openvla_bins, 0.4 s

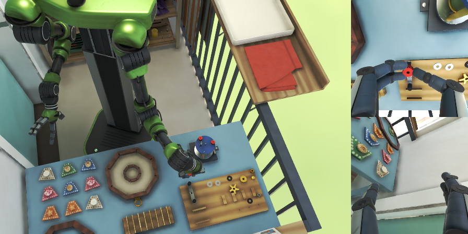R -648 98 1632, -21 93 -31, -26 -36 -90, 126, tips 0 -75 146, 12 74 147, -12 74 147. L 72 280 1628, -6 45 89, 99 -7 10, 9, tips 0 13 129, 12 -13 131, -12 -13 130. Base. Camera 1674, 3 -45 -89

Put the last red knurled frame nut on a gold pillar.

128 128 128 128 128 128 255 128 128 128 128 128 128 128 128 128 164 70 137 128 100 79 0 128 128 128 128 128 128 128 128 128 128 128 128
